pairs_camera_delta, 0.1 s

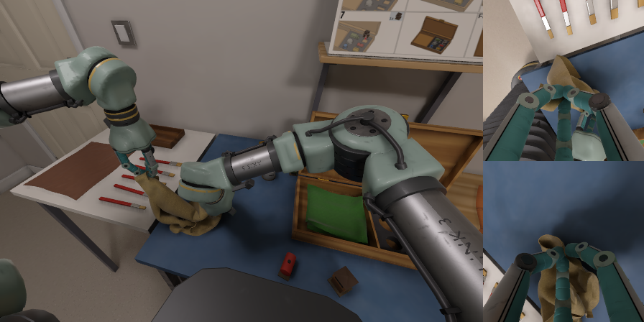R -53 131 585, 10 40 91, -20 91 -37, 0, tips 0 -6 147, 11 5 147, -6 2 147. L -246 27 505, 0 76 65, 9 -64 76, 0, tips 0 6 148, 6 -3 148, -10 -4 147. Base. Head 15 40. Camera 525, 0 -76 -65

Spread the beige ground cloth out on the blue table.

R: position x=+0 y=-13 z=-11 grip=+13 thumb thumb_x=+0 thumb_y=+17 thumb_z=-10 index index_x=-24 index_y=-12 index_z=-15 middle middle_x=+22 middle_y=-12 middle_z=-16 | L: position x=+0 y=+0 z=+0 grip=+17 thumb thumb_x=+0 thumb_y=-20 thumb_z=-12 index index_x=-23 index_y=+13 index_z=-17 middle middle_x=+23 middle_y=+13 middle_z=-16 | base forward=+0 left=+0 turn_left=+0.0
